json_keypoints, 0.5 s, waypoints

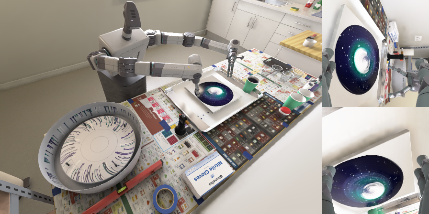R 722 119 108, 2 31 -95, -81 56 17, 126, tips 0 -75 145, 12 74 147, -12 73 147. L 842 414 159, 41 -82 -39, -5 -45 89, 126, tips 0 75 145, 12 -74 147, -12 -74 147. Camera 1050 -641 783, -42 51 -75, 75 66 3
{"right": {"points": [719.7, 82.1, 221.6, 781.4, 78.5, 95.5, 662.7, 160.1, 119.7], "thumb": [0.0, -75.2, 145.4], "index": [11.5, 73.8, 146.6], "middle": [-11.5, 73.4, 147.0]}, "left": {"points": [793.2, 513.2, 206.1, 838.4, 381.4, 223.8, 845.9, 447.4, 93.7], "thumb": [0.0, 75.1, 145.4], "index": [11.5, -74.0, 146.5], "middle": [-11.5, -74.1, 146.5]}}

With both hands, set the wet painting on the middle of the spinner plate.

{"right": {"points": [721.1, 90.5, 159.7, 783.4, 88.5, 33.8, 663.7, 168.7, 58.1], "thumb": [0.0, -74.9, 145.6], "index": [11.5, 73.5, 146.9]}, "left": {"points": [790.5, 505.5, 145.1, 833.2, 373.0, 163.6, 840.7, 437.6, 32.8]}}
